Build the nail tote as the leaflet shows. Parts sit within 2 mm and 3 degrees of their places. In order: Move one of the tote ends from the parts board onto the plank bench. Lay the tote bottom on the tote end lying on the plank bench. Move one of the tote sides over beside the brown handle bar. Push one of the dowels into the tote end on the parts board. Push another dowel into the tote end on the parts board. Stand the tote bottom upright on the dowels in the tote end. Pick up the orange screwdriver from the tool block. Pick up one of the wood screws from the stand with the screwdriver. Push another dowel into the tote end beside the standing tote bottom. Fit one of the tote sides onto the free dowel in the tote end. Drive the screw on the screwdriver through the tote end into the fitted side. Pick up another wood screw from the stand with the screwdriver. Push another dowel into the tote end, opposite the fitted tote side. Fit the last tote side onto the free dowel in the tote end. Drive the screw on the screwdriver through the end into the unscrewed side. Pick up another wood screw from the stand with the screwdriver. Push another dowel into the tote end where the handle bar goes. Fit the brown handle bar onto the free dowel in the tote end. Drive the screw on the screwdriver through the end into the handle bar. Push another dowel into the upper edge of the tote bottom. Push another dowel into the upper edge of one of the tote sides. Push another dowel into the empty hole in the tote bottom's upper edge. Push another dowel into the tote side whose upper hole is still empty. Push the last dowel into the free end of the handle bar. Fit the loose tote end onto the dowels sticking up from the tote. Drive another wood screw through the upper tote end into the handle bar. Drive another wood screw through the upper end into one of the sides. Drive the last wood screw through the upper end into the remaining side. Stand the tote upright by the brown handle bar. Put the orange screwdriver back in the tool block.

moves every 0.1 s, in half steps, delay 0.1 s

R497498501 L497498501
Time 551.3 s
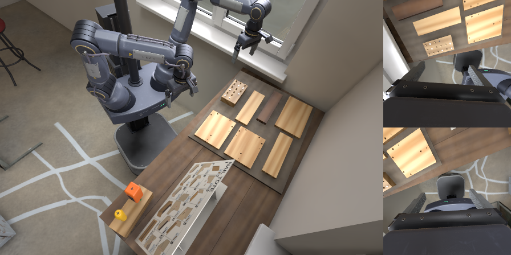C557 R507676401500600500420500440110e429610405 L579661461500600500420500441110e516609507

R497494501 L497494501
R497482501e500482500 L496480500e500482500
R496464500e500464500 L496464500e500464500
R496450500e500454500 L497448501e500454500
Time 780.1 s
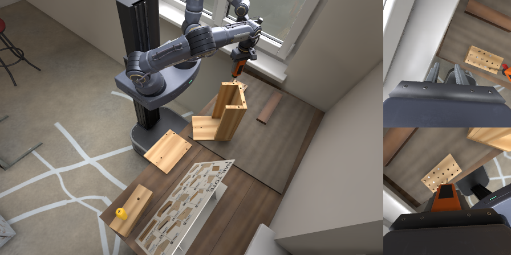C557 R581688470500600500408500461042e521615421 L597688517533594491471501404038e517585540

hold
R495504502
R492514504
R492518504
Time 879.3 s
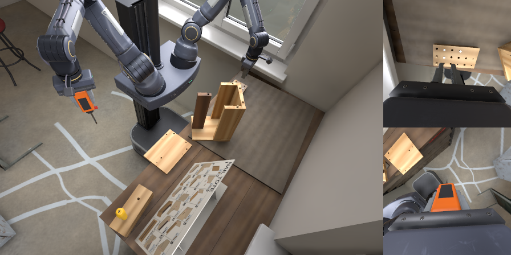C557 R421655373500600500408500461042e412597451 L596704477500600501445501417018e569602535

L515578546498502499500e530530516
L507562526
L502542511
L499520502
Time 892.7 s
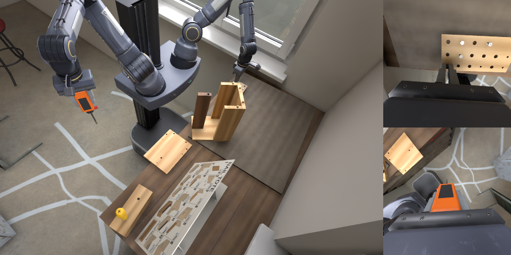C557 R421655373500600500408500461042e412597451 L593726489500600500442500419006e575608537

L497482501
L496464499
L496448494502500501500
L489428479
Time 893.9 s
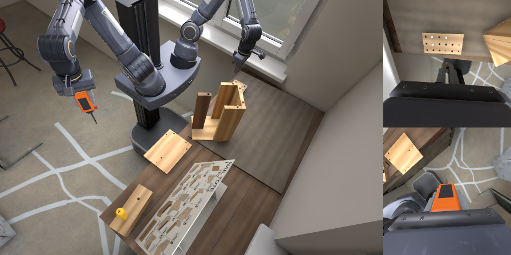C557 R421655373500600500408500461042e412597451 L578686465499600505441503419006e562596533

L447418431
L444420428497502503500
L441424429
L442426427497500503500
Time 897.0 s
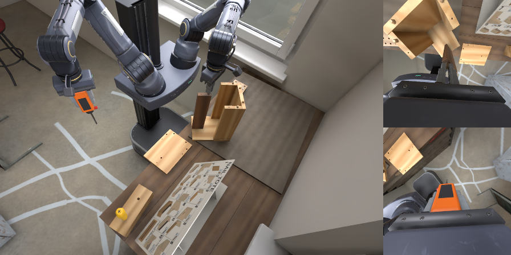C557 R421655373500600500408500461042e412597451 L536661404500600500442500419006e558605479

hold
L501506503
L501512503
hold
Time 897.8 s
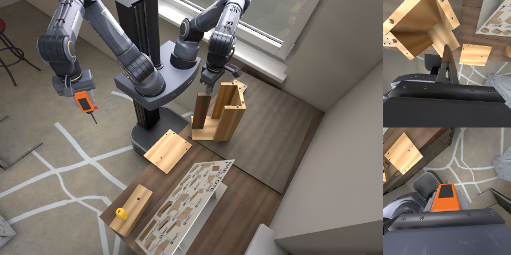C557 R421655373500600500408500461042e412597451 L536662404500600499442500419006e558605479

L500498504
hold
L499494504
L499484502
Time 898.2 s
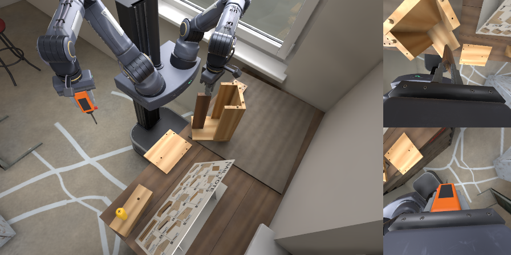C557 R421655373500600500408500461042e412597451 L536663404500600499442500419018e558605480

L500474504
L506476513
L512488519
L510502519
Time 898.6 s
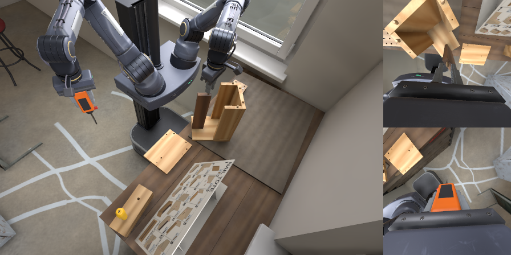C557 R421655373500600500408500461042e412597451 L537659404500600499442499419018e558604480

L507512511
L502520507
L500524504
L500528504e510508495
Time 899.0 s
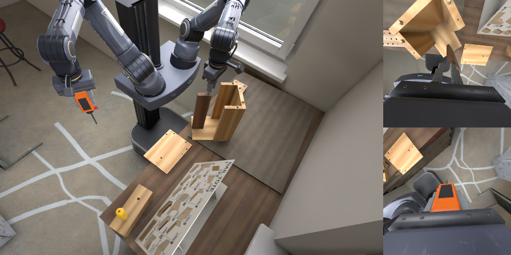C557 R421655373500600500408500461042e412597451 L538661407500600499442499419018e559603483

L499532502e511510493
L501534503e508510495
L501534503e504508495
Le505510493
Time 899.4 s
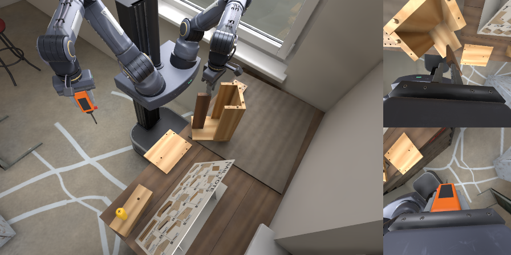C557 R421655373500600500408500461042e412597451 L538663407500600498442498419018e560604483

L503534503
hold
hold
L500516504
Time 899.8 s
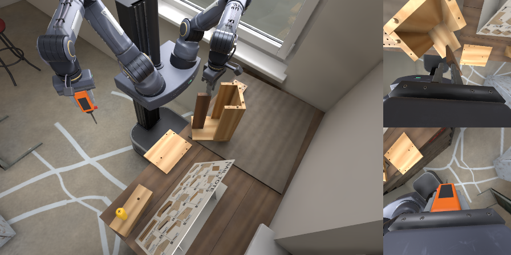C557 R421655373500600500408500461042e412597451 L538663407500600497442497419018e561604483

L500500504
L499492502505500498500
L499486504
L499474504
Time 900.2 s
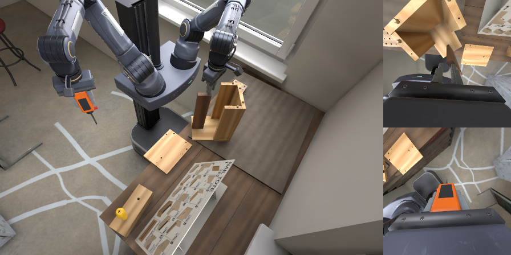C557 R421655372500600500408500461042e412597451 L538663407500600499442499419018e560604483

L500464504
L501464503
L500472504
L499486504
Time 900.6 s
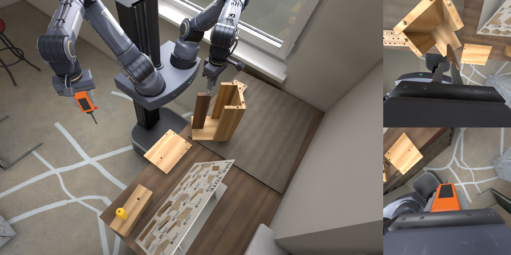C557 R421655373500600500408500461042e412597451 L538656407500600499442500419018e558603483

hold
hold
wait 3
L501498503 B499497501
B496491502
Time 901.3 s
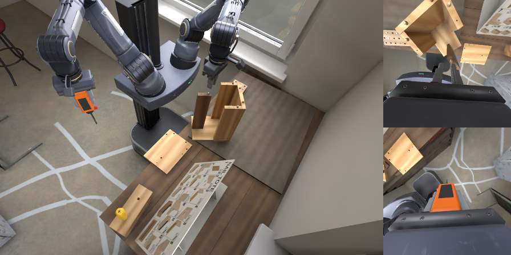C557 R421655373500600500408500461042e412597451 L538655407501600500442500419018e558603483

B492484504
B488477506
B486471508
B483465509
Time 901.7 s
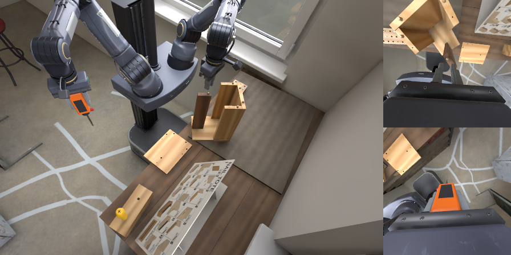C557 R417654369500600500408500460042e407597447 L533655405500600500443500418018e552603481

L499500502 B480459510
B478453512
B476449513
B473444514
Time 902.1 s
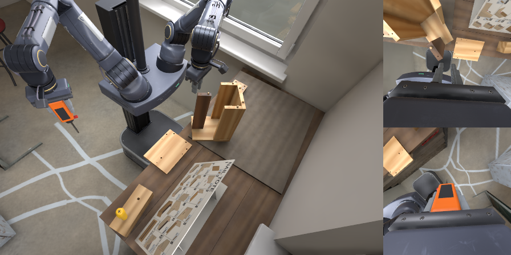C557 R404654359500600500410500457042e392597437 L520655398500600499445500416018e536603474

B471441515
B470437516
B470435516
B468433517
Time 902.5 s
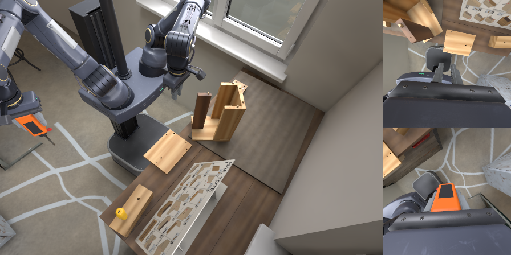C557 R386655344500600500412500453042e371597421 L499655387501600500449500414018e513603465

B467431518
B467430518
B468431517
B467431518
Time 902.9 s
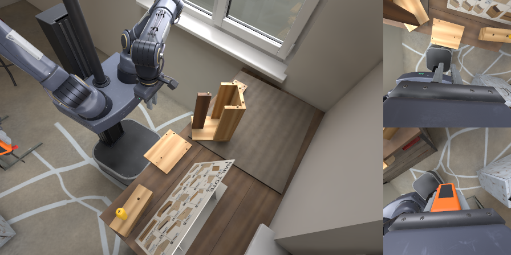C557 R366655325500600500414500449042e347597401 L477655374501600500453500412018e487603452

B469434517
B469435517
B471440515
B472442515
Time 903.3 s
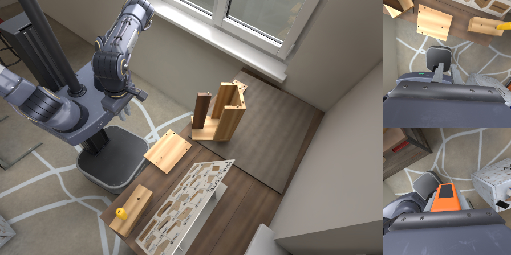C557 R347655305500600500417500445042e325597380 L456655359501600500457500410018e462603438

B474446514
B476450512
B479456511
B482461510
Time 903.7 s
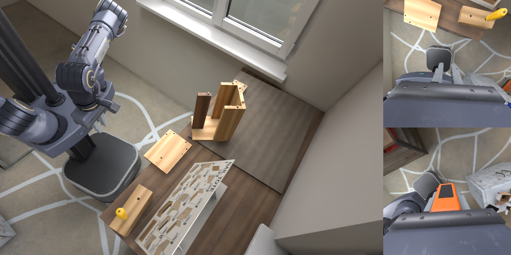C557 R334655290500600500419500442042e307597363 L440655348501600500461500408018e442603426

B485468509
B487474506
B490480505
B493487503
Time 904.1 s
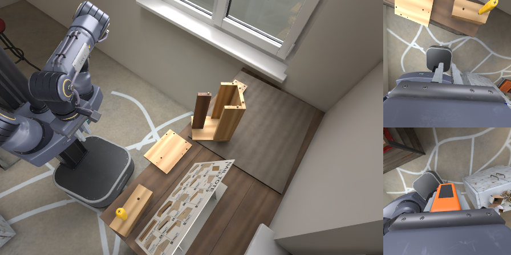C557 R324655277500600500420500439042e296597351 L429655339501600500463500407018e429602418

B497493502
hold
hold
hold
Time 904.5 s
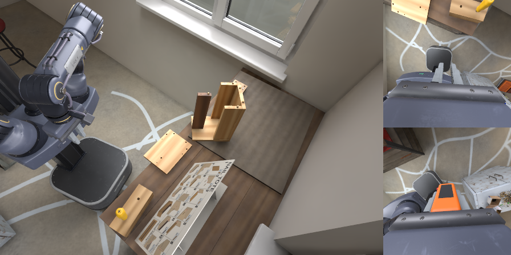C557 R321655274500600500421500439042e293597348 L426655337501600500464500407018e426602415

hold
L500512504505510498500
L505530508511522493500
L513552511519536490500
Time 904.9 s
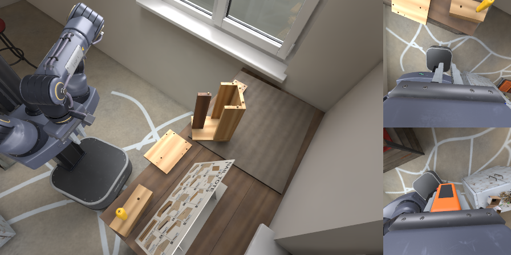C557 R321655274500600500421500439042e294597348 L426656337501600501462501408018e426603415

L516566514524548488500
L519574518528556487500
L518572520530558488500
L520570520533558487500
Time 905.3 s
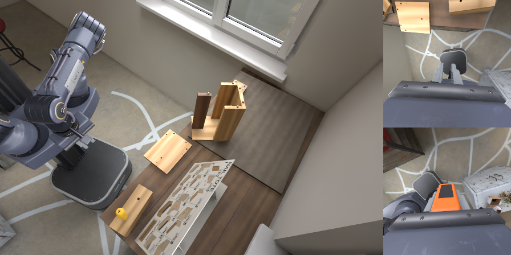C557 R321655274500600500421500439042e294597348 L429669339511598515436519425018e428607409

L521566518533556487500e508530462
L521566518535556487500e508532462
L523562519535554487500e504530465
L523558517535554487500
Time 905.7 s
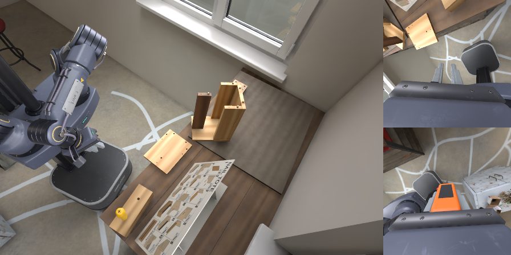C557 R321655274500600500421500439042e294597348 L434683342529591530415539464018e429613401

L523556517536552490500
L523556517538552490500
L523552517540550491500
L521552518541552492500
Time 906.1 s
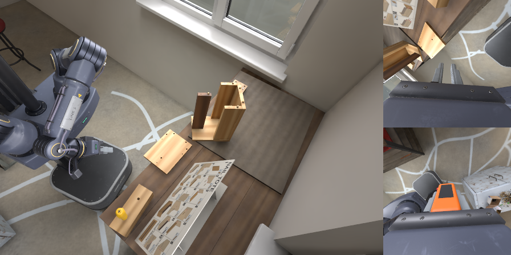C557 R321655274500600500421500439042e294597348 L439695346549579537413549509018e429618394

L517552517543550493500
L515550516544548495500e497536467
L515548516546546498500
L515548518548546498500
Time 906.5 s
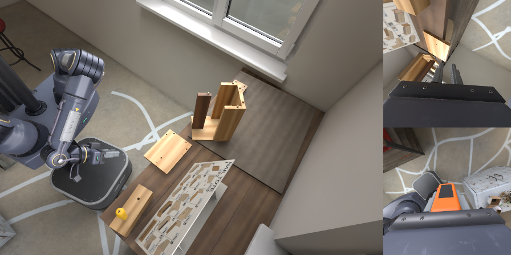C557 R321655274500600500421500439042e294597348 L443706349566564539427543553018e427625387

L510546519547544500500
L508544518549542501500
L508542518552540502500
L506540517552540502500e493538474
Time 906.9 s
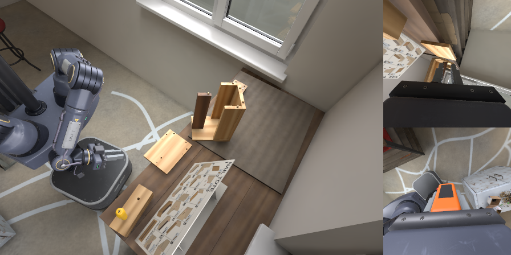C557 R321655274500600500421500439042e294597348 L446716352578551536449519584018e426632381

L506540519554540505500
L508538520554538505500
L508534518556534504500
L509530516555532501500
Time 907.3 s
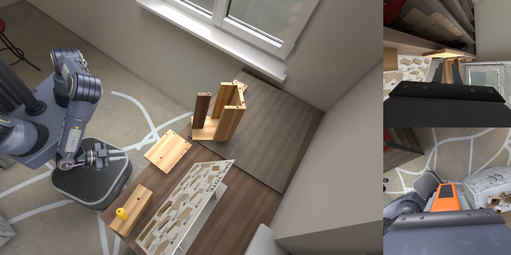C557 R321655274500600500421500439042e294597348 L447725355586540530475482595018e424639376

L510530519558532500500
L512528519558530500500e486534480
L515524518560526499500e486538480
L517520517561524497500e484534481
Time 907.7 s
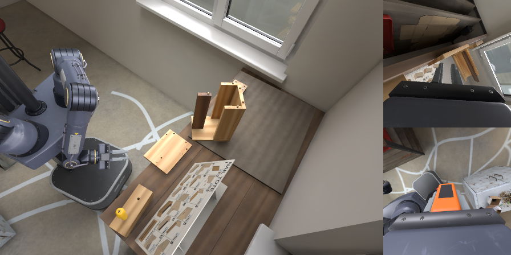C557 R321655274500600500421500439042e294597348 L450731359592529525496444583018e421645371

L519518518562522495516e480536480
L522514517560518493500e483534483
L522512515563516491500e481538482
L524512515565514492500e464536476
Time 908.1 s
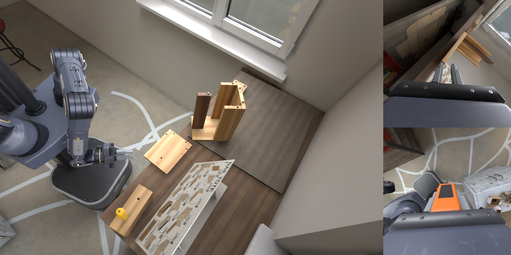C557 R321655274500600500421500439042e294597348 L454735362597516520504414551018e417652367

L524510515563512491500e456528475
L531506514550508493500e473522486
L538506514538506495500
L536502511520502497500
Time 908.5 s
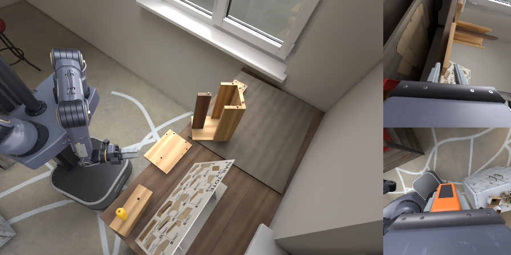C557 R321655274500600500421500439042e294597348 L459737364599502516501400509034e411659363

L529500509
L518498504502500501500
hold
hold
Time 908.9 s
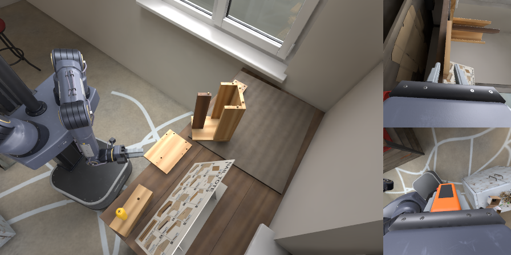C557 R321655274500600500421500439042e294598348 L466738366599500515500400500034e412660364

hold
L509500503498500499500
L524502505
L541502509
L552500511
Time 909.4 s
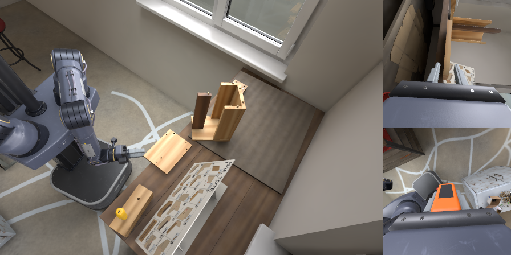C557 R321655274500600500421500439042e294598348 L468738366599500515500400500034e413660364

L556498510
L550498508
L536500507
L523498506
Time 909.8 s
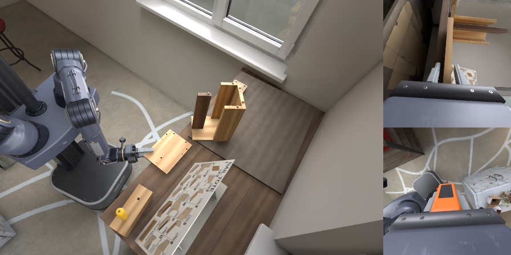C557 R321655274500600500421500439042e294598348 L479738367599500515500400500034e418661366

L511498504
hold
hold
L497500501500502500466
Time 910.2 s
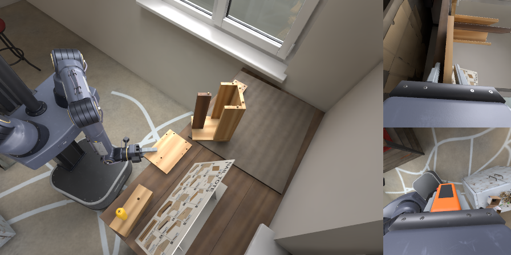C557 R321655274500600500421500439042e294598348 L482738368599500515500400500034e419661367

hold
hold
hold
hold
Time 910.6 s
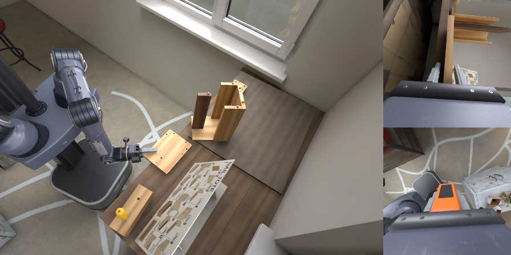C557 R321655274500600500421500439042e294598348 L482738368599500514500400500027e419661367

hold
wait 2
L500490504
L501478503496498499500e505482504
L507452498486498493500e506470507
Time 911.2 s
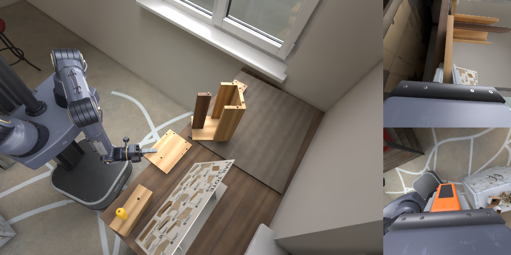C557 R321655274500600500421500439042e294598348 L482738368599500514500400500016e419660367

L515434495474498484500e505462508
L524418492460500475500e505462510
L531408490450500469500
L536404490444502466500
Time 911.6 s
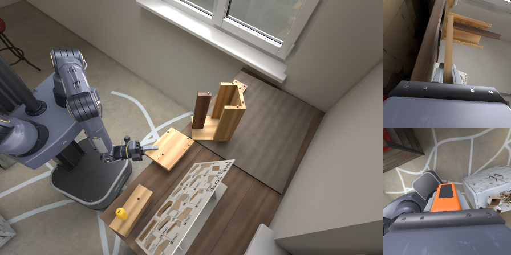C557 R321655274500600500421500439042e294597348 L484728367599496515494401512016e421653369

L536406490442504468500
L538410490440508467500
L539414493442508468500e520470522
L538418495443510470500e520472522
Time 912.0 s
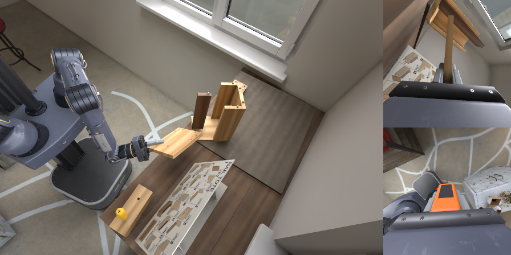C557 R321655274500600500421500439042e294597348 L493707364596479519472421555016e422645372

L539418498440510471500e518474521
L537422499442512472500e514476520
L538424501443510470500e516480521
L538422501441510470500e516482521
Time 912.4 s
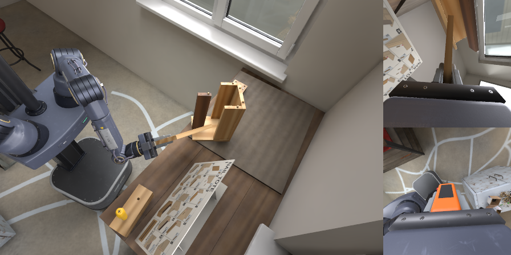C557 R321655274500600500421500439042e294597348 L501691363592469523465457583016e426639377

L538422506441510470500e518484521
L537422509443510468500e518486521
L538422514444510466500
L538426518443508468500
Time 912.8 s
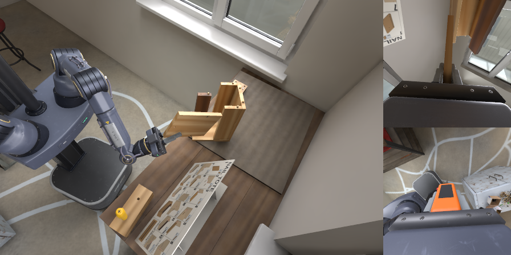C557 R321655274500600500421500439042e294597348 L509675363586461532467503594016e429635381

L538428523442508468500
L540434530442506468500
L542438535441506470500
L542448541440506471500
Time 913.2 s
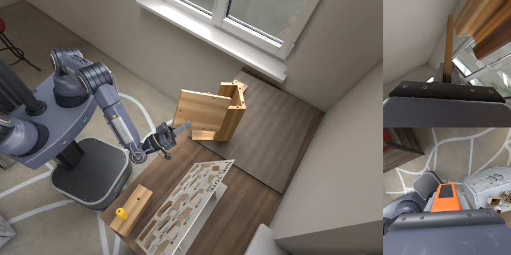C557 R321655274500600500421500439042e294597348 L517661367579458545477547585016e433634386

L545456545441504474500
L548466554438502477500
L549476557437500481500e530500539
L547488562438498483500
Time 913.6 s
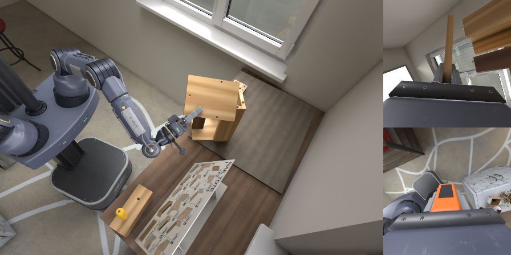C557 R321655274500600500421500439042e294597348 L527652376573467560491582556016e438633391

L550496567439494486500
L544508565444492490500
L536518558453492493500
L523528541468494494500
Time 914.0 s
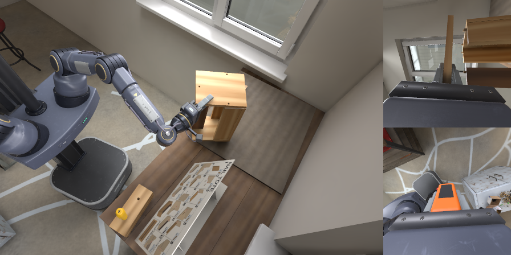C557 R321655274500600500421500439042e294597348 L537652389569490572498599515016e444633399

L511534521484496496500
L502530507
L499522504
hold
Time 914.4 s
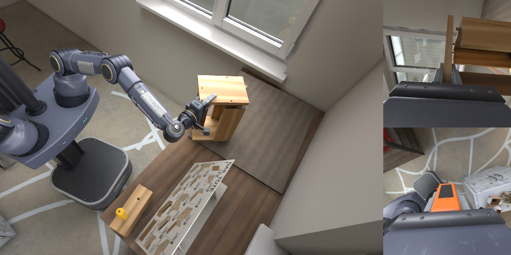C557 R322655274500600500421500439042e294597348 L541659394566500575500600499016e446636401

L499502504
hold
hold
L499500504
hold
